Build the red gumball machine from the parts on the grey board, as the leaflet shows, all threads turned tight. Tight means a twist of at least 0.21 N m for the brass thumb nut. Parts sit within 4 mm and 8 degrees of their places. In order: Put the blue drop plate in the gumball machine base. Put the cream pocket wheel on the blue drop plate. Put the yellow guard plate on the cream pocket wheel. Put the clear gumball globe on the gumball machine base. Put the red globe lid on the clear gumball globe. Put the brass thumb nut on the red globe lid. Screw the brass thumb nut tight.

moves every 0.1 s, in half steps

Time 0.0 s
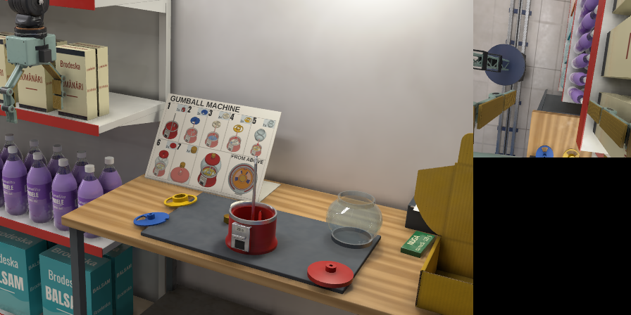C520 R354633702500600500546500589176e334437671

hold
R505500498500496500500
R512500492500490500500
R524500485500480500500
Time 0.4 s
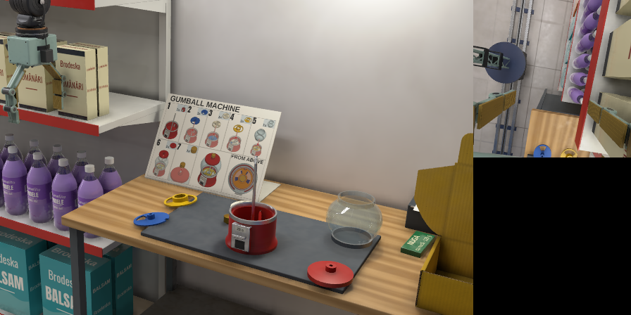C520 R356633701500600500543500590176e335437670

R535498480500470500500
R539498476500462500500
R539500476499460498500
R537502475499460498500
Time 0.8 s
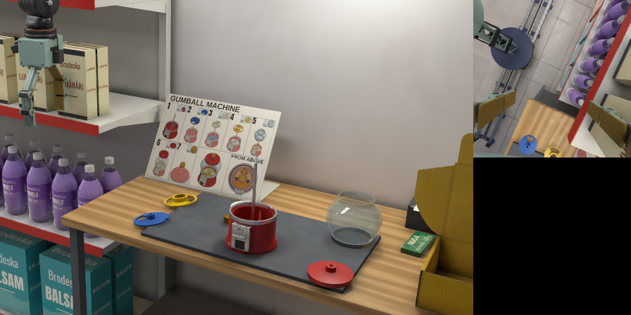C520 R364633696500600500515500599176e340437666

R535502475499460498500
R535502475499460498500
R533504476499462498500
R531506477500462500500
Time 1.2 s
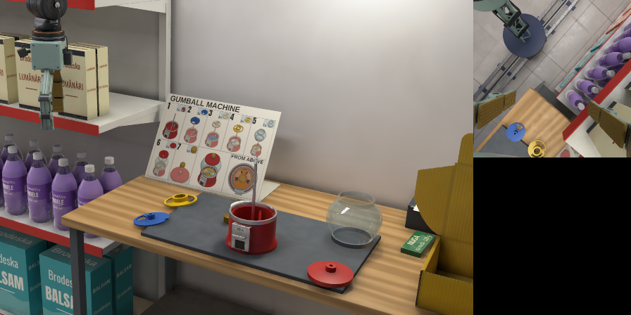C520 R371634691500600501486499599176e345437662

R530506475498462501500
R530506475498460501500
R529506478499460498500
R527508477500462500500
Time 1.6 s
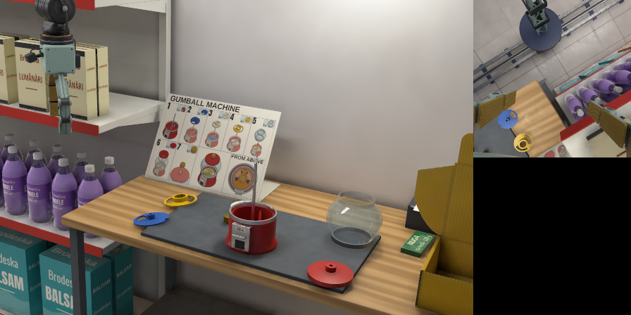C520 R377635686499600500457499590176e351439659

R525508478498462501500
R527510477498462501500
R525510478498462501500
R523510474496462502500
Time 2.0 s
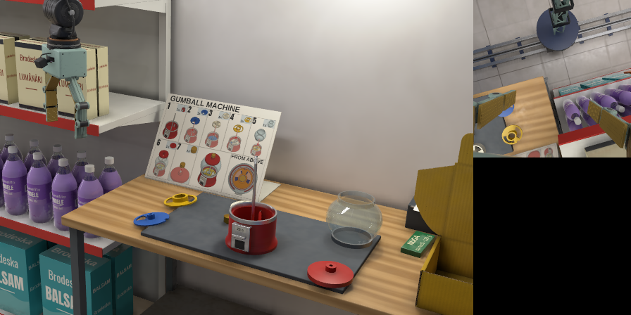C520 R382637681497600499434499575176e356440657

R524512476496460502490
R522512477496460502500
R520514476495462502482
R520514476494462501500
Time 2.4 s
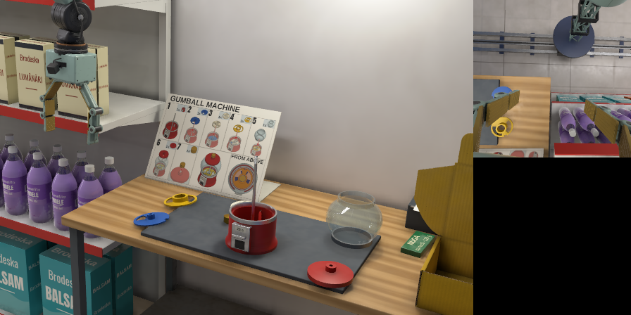C520 R387640675496600496415499552158e361443655

R519514478494462501486
R518514476494462501500
R518516476492462501492
R518518476492462501500
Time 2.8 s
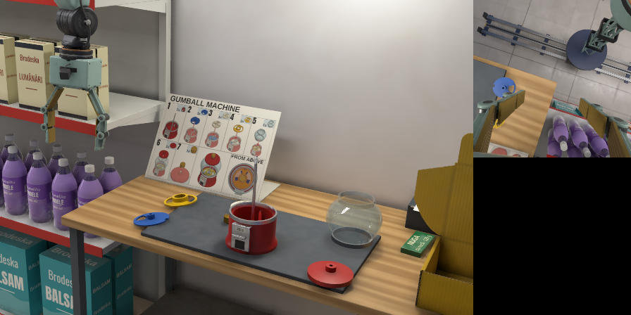C520 R390643671496599490403498526142e365446655

R516516477492462501492
R516516477491462500500
R519518478490462498492
R520518480488462499500
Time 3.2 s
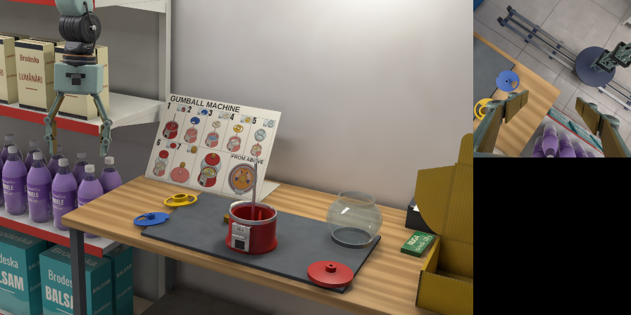C520 R394647666498599484400498498126e368450657

R520518480488460499492
R519518483488462497500
R519518483488462497492
R521516484487462495500
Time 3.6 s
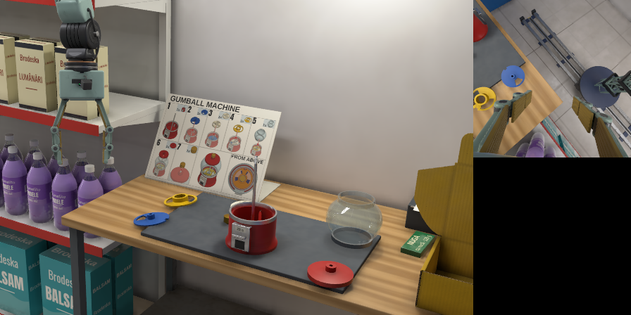C520 R398651662504597477405497470110e370455660

R523518483489462494492
R521518484488462492500
R522520486488462492491
R524518489487462491500
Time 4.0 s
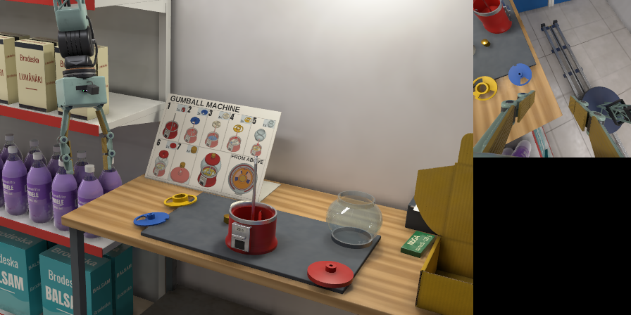C520 R403655658514595472416496445093e371459664

R524518491487462491491
R526518490486462489500
R527518492488462488491
R528518494490462487500
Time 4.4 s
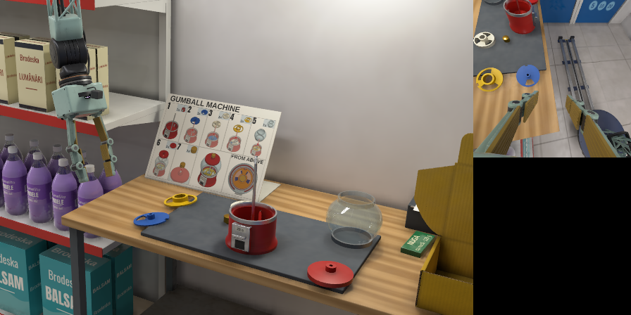C520 R408658656526592469432495427076e372464669

R527520497490462487491
R528520498489462485500
R529520500491462484491
R529520502493464484500
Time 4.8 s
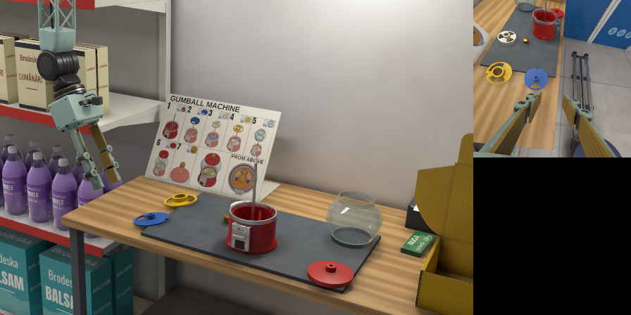C520 R415663656543586473457493410058e374471674

R532520503493464484490
R532520503493462484500
R533520505494462483496
R533522505496462482500
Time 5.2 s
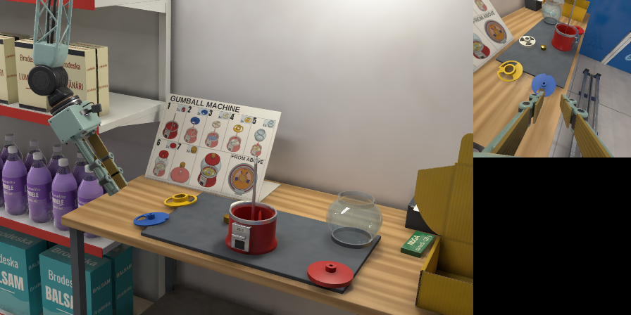C520 R421667656557580482481491402046e378481677

R535524504498462481500
R535524504498462481500
R537526503500462480500
R538528507501466482500
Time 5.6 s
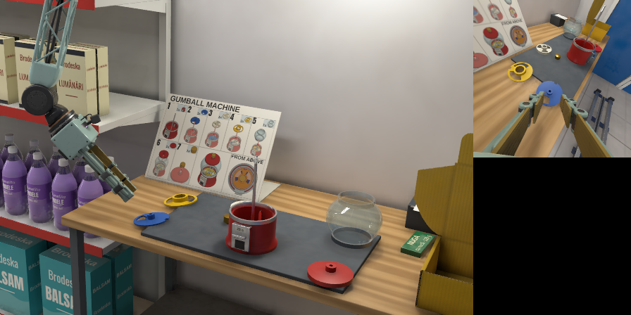C520 R429673657569572497506489401046e388494676

R539532504502472486500
R532526503502482490500
R522518501
R513510500
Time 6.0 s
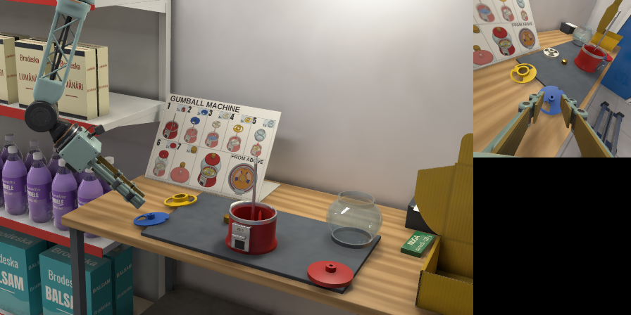C520 R435677658572569504516489402046e396504671

hold
R502502499502498499500
hold
hold
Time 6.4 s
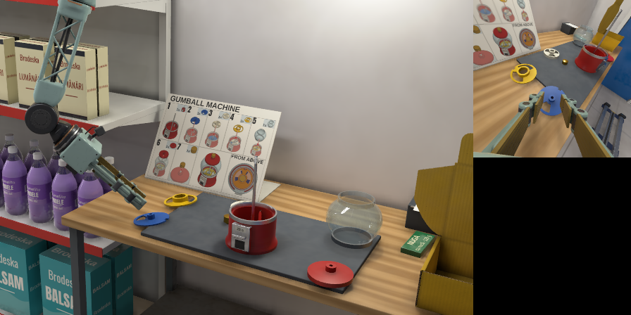C520 R435678658573568505517490402046e398506670

R502502499
R515514500
R529526502500500500485
R537534503
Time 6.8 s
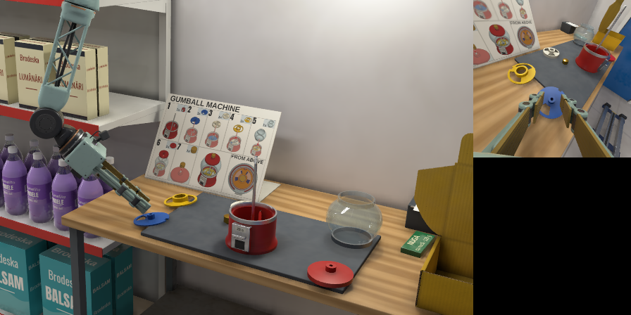C520 R440682658573568505517490402043e399508669

R535530504
R525524502
R516516501
R507506501
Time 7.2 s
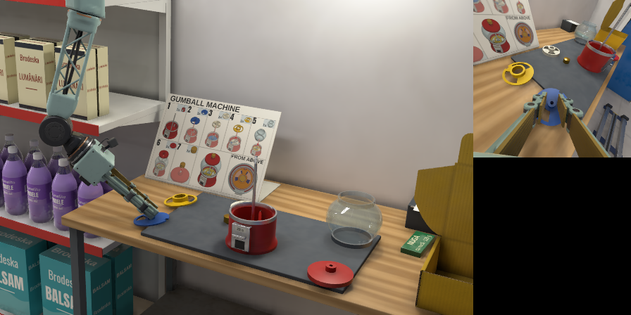C520 R444686658573568505517490402031e402513667

hold
hold
R500500500500500500469
hold
hold
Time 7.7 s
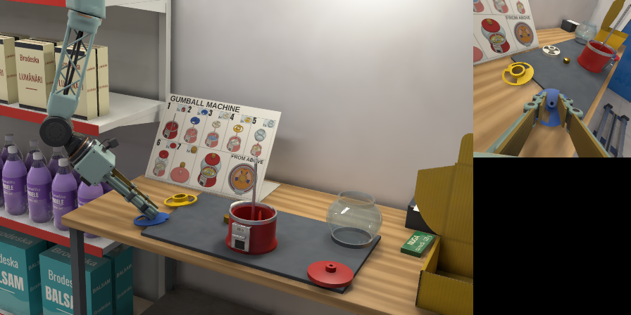C520 R445686658573568505517490402027e403513667

hold
hold
hold
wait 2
R500490500
